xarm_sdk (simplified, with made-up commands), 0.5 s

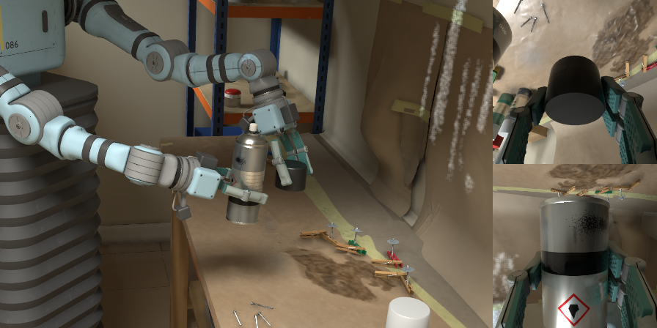R 621 78 259, 49 80 -35, -86 52 -1, 64. L 657 183 275, 44 -2 -90, -3 100 -4, 61. Camera 1269 -1003 785, -49 80 -35, 84 54 5
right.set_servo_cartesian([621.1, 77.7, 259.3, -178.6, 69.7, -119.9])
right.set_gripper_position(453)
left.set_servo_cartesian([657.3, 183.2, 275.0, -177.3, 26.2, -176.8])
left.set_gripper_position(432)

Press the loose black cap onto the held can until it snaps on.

right.set_servo_cartesian([620.6, 77.2, 260.3, -178.5, 69.8, -119.8])
right.set_gripper_position(384)
left.set_servo_cartesian([645.3, 155.5, 392.0, -175.6, 24.8, -176.2])
left.set_gripper_position(404)
